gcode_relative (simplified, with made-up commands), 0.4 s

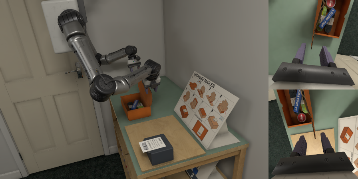R 417 -258 219, 1 38 -93, 100 1 2, 44. L 412 83 219, 3 -37 -93, -100 -2 -3, 44. Base. Camera 106 -1311 727, 18 89 -41, 97 -24 -10

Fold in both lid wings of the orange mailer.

T1 G91 G1 X1.0 Y4.5 Z-10.4 A0.2 B0.3 C0.2 S24.3
T2 G91 G1 X1.7 Y-3.1 Z-10.3 A0.2 B0.8 C-0.2 S24.4
